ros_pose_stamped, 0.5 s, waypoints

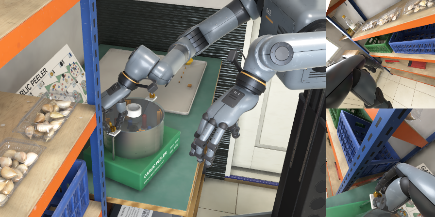R 638 89 208, 1 0 -100, 97 23 1, 16, tips 16 27 124, 24 57 124, 6 62 125, -14 43 56. L 427 431 385, 0 -1 -100, -87 -50 1, 96, tips 17 13 122, 29 -106 123, 6 -107 125, -18 -107 121. Base. Camera 691 1153 958, -16 -83 -54, -98 17 3
right_pose: {position: {x: 0.6383, y: 0.0891, z: 0.2076}, orientation: {x: 0.621, y: 0.784, z: 0.004, w: 0.001}}
right_gripper: {position: 0.0160}
right_thumb: {thumb_x: 0.0162, thumb_y: 0.0272, thumb_z: 0.1235}
right_index: {index_x: 0.0244, index_y: 0.0572, index_z: 0.1241}
right_middle: {middle_x: 0.0056, middle_y: 0.0624, middle_z: 0.1249}
right_ring: {ring_x: -0.0136, ring_y: 0.0429, ring_z: 0.0561}
left_pose: {position: {x: 0.4268, y: 0.4309, z: 0.3845}, orientation: {x: 0.866, y: -0.501, z: 0.000, w: 0.003}}
left_gripper: {position: 0.0960}
left_thumb: {thumb_x: 0.0169, thumb_y: 0.0126, thumb_z: 0.1220}
left_index: {index_x: 0.0291, index_y: -0.1060, index_z: 0.1235}
left_middle: {middle_x: 0.0056, middle_y: -0.1069, middle_z: 0.1246}
left_ring: {ring_x: -0.0180, ring_y: -0.1070, ring_z: 0.1210}
base: {forward: 0.0000, left: 0.0000, turn_left: 0.000}

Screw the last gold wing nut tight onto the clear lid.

right_pose: {position: {x: 0.6638, y: 0.1062, z: 0.2088}, orientation: {x: 0.621, y: 0.784, z: 0.002, w: 0.002}}
right_gripper: {position: 0.0269}
right_thumb: {thumb_x: 0.0170, thumb_y: 0.0199, thumb_z: 0.1235}
right_index: {index_x: 0.0253, index_y: 0.0723, index_z: 0.1252}
right_middle: {middle_x: 0.0056, middle_y: 0.0727, middle_z: 0.1249}
right_ring: {ring_x: -0.0132, ring_y: 0.0402, ring_z: 0.0660}
left_pose: {position: {x: 0.4273, y: 0.4308, z: 0.3842}, orientation: {x: 0.865, y: -0.502, z: -0.001, w: 0.004}}
